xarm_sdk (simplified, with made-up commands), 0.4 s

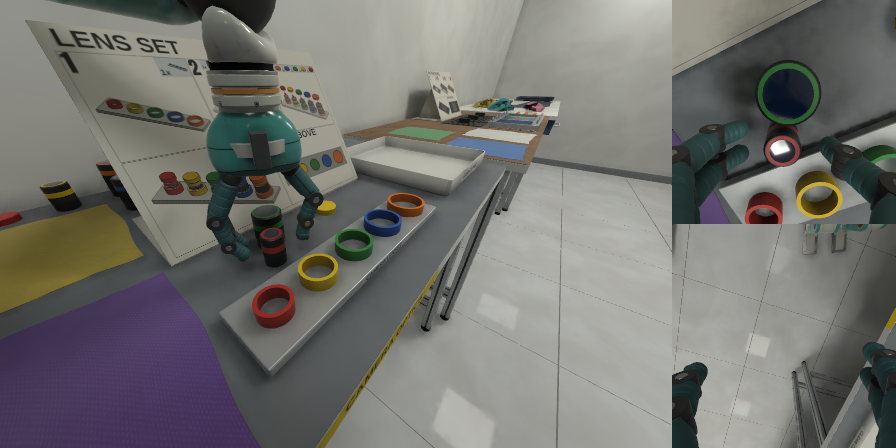R 412 -295 255, 1 0 -100, 0 100 0, 126, tips 0 -75 146, 12 74 147, -12 74 147. L 387 188 41, 1 1 -100, 68 -73 0, 59, tips 0 39 145, 12 -38 147, -12 -38 147. Base. Head 20 32. Camera 189 31 210, 80 29 -53, 34 -94 0
right.set_servo_cartesian([412.0, -295.2, 254.8, -180.0, 0.3, -179.9])
right.set_gripper_position(850)
right.move_thumb(0.0, -74.9, 145.6)
right.move_index(11.5, 73.6, 146.7)
right.move_middle(-11.5, 73.6, 146.7)
left.set_servo_cartesian([386.6, 188.3, 41.5, -180.0, -0.4, 42.9])
left.set_gripper_position(400)
left.move_thumb(0.0, 38.6, 145.4)
left.move_index(11.5, -37.8, 146.9)
left.move_middle(-11.5, -37.8, 146.9)
base.move(0.0, 0.0, 0.0)
head.move(19.9, 32.0)

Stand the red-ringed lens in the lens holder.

right.set_servo_cartesian([411.9, -295.1, 254.9, -180.0, 0.4, -179.9])
left.set_servo_cartesian([386.5, 188.0, 41.5, -180.0, -0.5, 42.8])
left.set_gripper_position(333)
left.move_thumb(0.0, 34.1, 145.4)
left.move_index(11.5, -33.3, 146.9)
left.move_middle(-11.5, -33.3, 146.9)
head.move(19.8, 32.0)
